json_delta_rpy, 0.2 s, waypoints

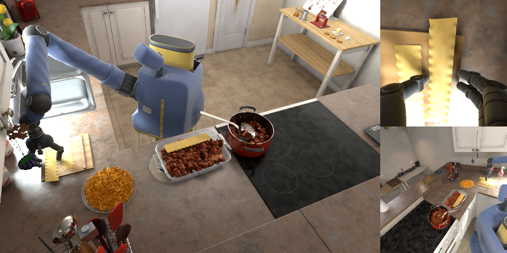R 732 -288 30, 2 -3 -100, 67 -74 4, 63, tips 0 -44 176, 15 42 178, -15 42 178. Base. Camera 1236 609 1093, -67 -23 -71, -36 93 4

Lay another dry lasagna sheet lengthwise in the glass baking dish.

{"arm": {"position": {"x": 2.2, "y": -2.6, "z": -3.4}, "rotation": {"roll": 0.0, "pitch": -0.1, "yaw": 0.0}, "grip": 0.42, "thumb": {"thumb_x": 0.0, "thumb_y": -0.2, "thumb_z": 0.0}, "index": {"index_x": 0.0, "index_y": 0.3, "index_z": 0.1}, "middle": {"middle_x": 0.0, "middle_y": 0.3, "middle_z": 0.0}}}
